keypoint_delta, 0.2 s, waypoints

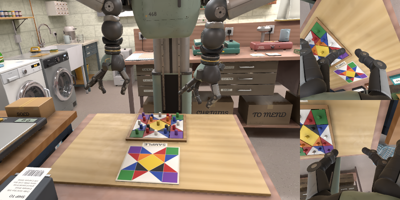R -164 272 834, -11 99 1, -99 -11 8, 59, tips 0 -39 145, 23 102 129, 0 38 147, -23 99 132. L 180 308 744, -7 99 8, 61 11 -78, 22, tips 0 21 145, 23 -98 133, 0 -19 147, -23 -99 132. Base. Camera 1243, -2 36 93, 100 6 0

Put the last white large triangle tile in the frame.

R499500500505501499496500500i500500500m500500500r500503497 L503497497505500496499500503t500500500i500496496m500500500r500498497 B500500500
